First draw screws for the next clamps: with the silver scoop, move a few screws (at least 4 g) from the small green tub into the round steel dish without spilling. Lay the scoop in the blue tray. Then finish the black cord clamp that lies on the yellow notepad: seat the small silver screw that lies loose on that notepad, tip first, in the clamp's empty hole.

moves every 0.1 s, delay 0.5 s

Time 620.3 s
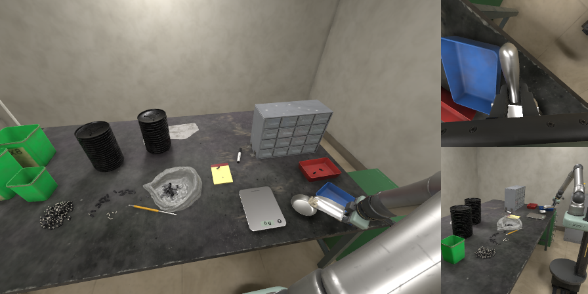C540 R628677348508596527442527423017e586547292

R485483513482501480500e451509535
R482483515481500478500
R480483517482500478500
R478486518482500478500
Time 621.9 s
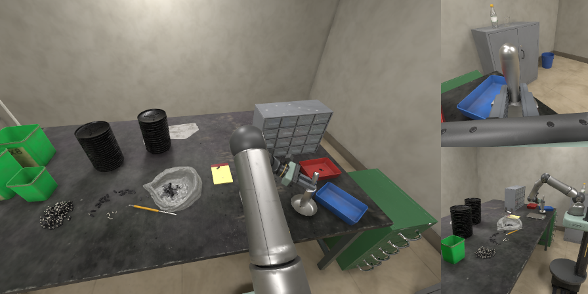C540 R598657372588513454454498411017e515586347

R515493488509500512500
R524490481515500519500
R530491476519500524500
R533494473522500528500
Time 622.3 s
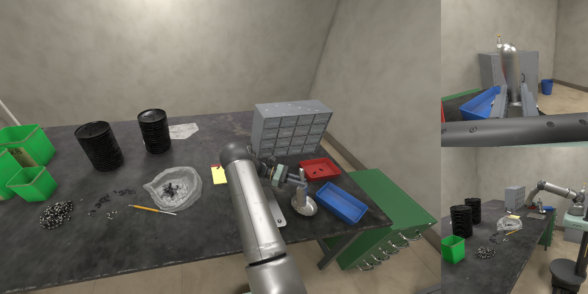C540 R592658377589493455454495411017e511596349

R534498473523500529500
R532502473523500529500
R530507475523500529500
R527510478524499528500
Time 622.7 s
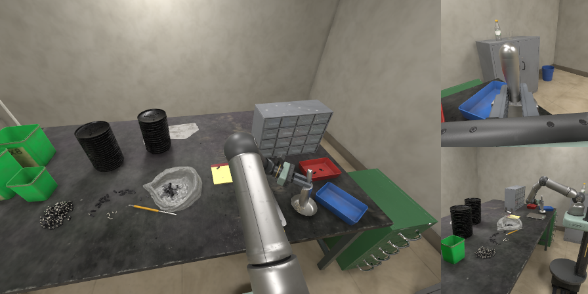C540 R600656371588520456455500411017e520573342

R524511481524499527500e549474455
R519510485521499523500e543485462
R514511490518499519500e541493468
R511512492517499517500e543498469
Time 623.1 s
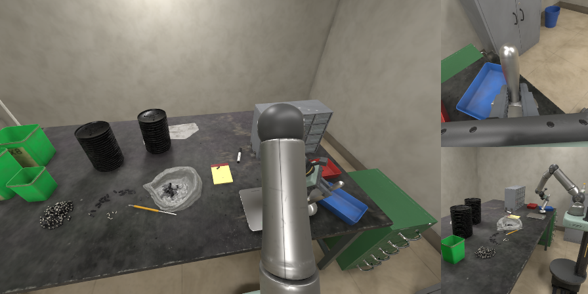C540 R615656359567568472453511413017e540548322

R509513493516499517500e546502467
R506515495516499518500e549508465
R504516497517499519500e551513463
R501517500518500520500e554520461
